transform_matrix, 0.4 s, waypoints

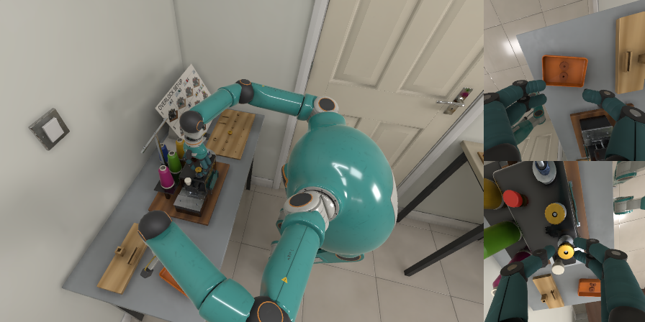R 496 88 185, 1 0 -100, -99 14 -1, 28, tips 0 -23 146, 12 22 147, -12 22 146. L 422 433 170, 1 1 -100, 98 -21 0, 50, tips 0 34 131, 12 -33 132, -12 -33 132. Base. Camera 179 618 918, 17 -64 -75, -95 -30 4
right matrix: -0.142 -0.990 0.007 0.496 -0.990 0.142 0.001 0.088 -0.002 -0.006 -1.000 0.185; gripper: 0.028; thumb: 0.000 -0.023 0.146; index: 0.012 0.022 0.147; middle: -0.012 0.022 0.146
left matrix: 0.215 0.977 0.006 0.422 0.977 -0.215 0.007 0.433 0.008 0.004 -1.000 0.170; gripper: 0.050; thumb: 0.000 0.034 0.131; index: 0.012 -0.033 0.132; middle: -0.012 -0.033 0.132
base: 0.000 0.000 0.000

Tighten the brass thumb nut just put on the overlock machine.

right matrix: 0.678 -0.735 0.004 0.495 -0.735 -0.678 -0.004 0.090 0.005 -0.001 -1.000 0.184; index: 0.012 0.021 0.147; middle: -0.012 0.022 0.147
left matrix: 0.215 0.977 0.006 0.422 0.977 -0.215 0.007 0.433 0.008 0.005 -1.000 0.170; gripper: 0.049; index: 0.012 -0.033 0.131; middle: -0.012 -0.032 0.131
